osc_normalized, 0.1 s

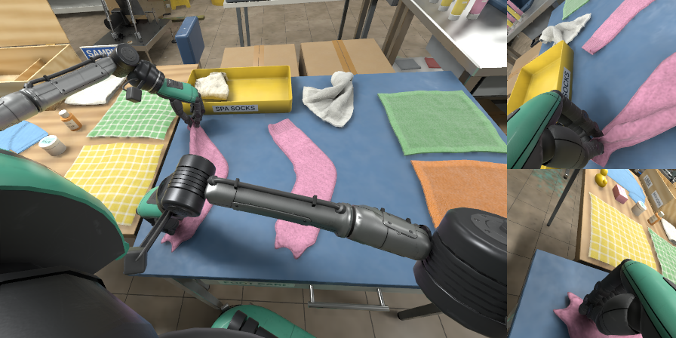R 221 305 834, 0 -1 -100, -7 100 -1, 0, tips 13 50 121, 22 46 124, 1 53 127, -12 47 122, -28 49 110. L 503 464 835, -1 0 -100, -68 74 0, 0, tips 16 -39 125, 22 -54 126, 4 -50 125, -13 -47 122, -27 -49 109. Base. Head 29 45. Camera 149 39 1270, 51 34 -79, 47 -88 -7

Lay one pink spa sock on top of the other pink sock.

[0.003, -0.003, 0.049, 0.000, 0.000, 0.000, 1.00, 0.000, 0.000, 0.000, 0.000, 0.000, 0.000, 0.000, 0.000, 0.000, 0.000, 0.000, 0.000, 0.000, 0.000, 0.000, 0.003, -0.007, 0.052, 0.000, 0.000, 0.000, 1.00, 0.000, 0.000, 0.000, 0.000, 0.000, 0.000, 0.000, 0.000, 0.000, 0.000, 0.000, 0.000, 0.000, 0.000, 0.000, 0.000, 0.000, 0.000, 0.000, 0.000]
